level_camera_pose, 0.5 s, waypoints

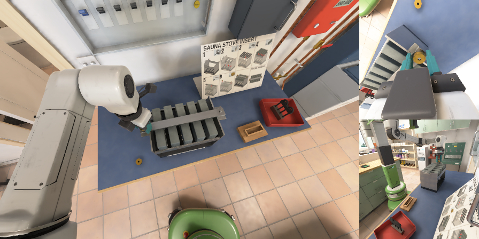R -134 412 155, 0 100 0, -91 0 42, 37. Camera 650, 0 91 41, 100 0 0
R467603289500600500409500542037

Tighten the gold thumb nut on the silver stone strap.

R466603289500600500411500545010
